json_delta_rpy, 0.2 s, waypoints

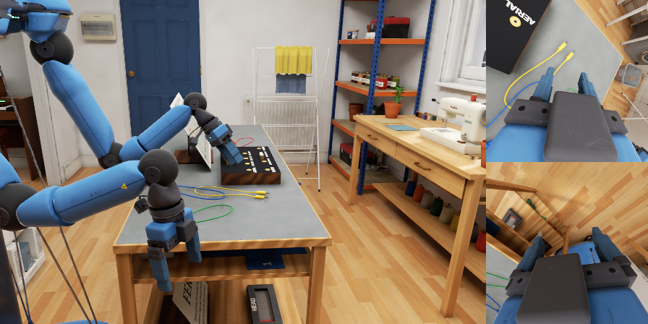R 613 -131 48, 14 2 -99, -23 -97 -5, 94. L 592 379 130, 58 6 -81, 57 -74 36, 50. Base. Camera 892 -727 493, -23 92 -31, 97 24 1

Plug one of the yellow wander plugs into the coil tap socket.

{"right": {"position": {"x": 0.0, "y": 0.0, "z": -0.2}}, "left": {"position": {"x": 12.4, "y": 6.2, "z": -7.7}, "rotation": {"roll": -13.6, "pitch": -2.1, "yaw": 16.3}, "grip": 0.34}, "base": {"forward": 0.0, "left": -0.1, "turn_left": 0.0}}
